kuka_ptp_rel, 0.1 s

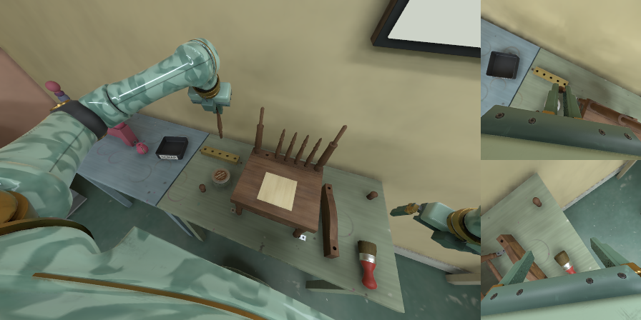R joints 17 61 -17 123 82 -109 -88, 428 -386 192, 32 -12 -94, -37 -93 -1, 110. L joints 73 48 -57 112 94 -121 -75, 546 266 327, 47 12 -87, 23 -97 -1, 11. Torso joints 338. Base. Head 21 52. Camera 136 27 648, 58 22 -79, 36 -93 0

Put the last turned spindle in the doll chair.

L: PTP_REL {A1 1.49, A2 -2.43, A3 -2.16, A4 1.10, A5 1.68, A6 -2.00, A7 4.08}
L: GRIP(0.0)
